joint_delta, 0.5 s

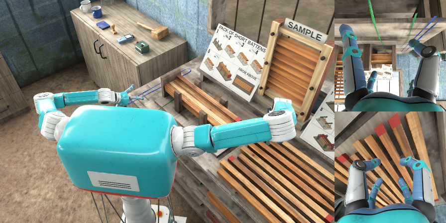R joints 19 113 -50 97 113 -59 111, 293 -634 950, 0 1 -100, -48 -88 -1, 57, tips 0 -35 123, 35 0 123, 0 35 123, -35 0 123. L joints 53 51 -67 115 35 -44 -2, 496 94 933, 56 -53 -64, 16 82 -54, 100, tips 0 57 123, 90 0 114, 0 -57 123, -90 0 114. Torso joints 481. Base. Camera -686 -356 2093, 69 16 -71, 16 -98 -6

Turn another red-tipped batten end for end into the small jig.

R453463442307607520691499t500500500i500500500m500499499r500500500 L500500500500500500500499t500500500i504500496m500500500r496500497 B500500500
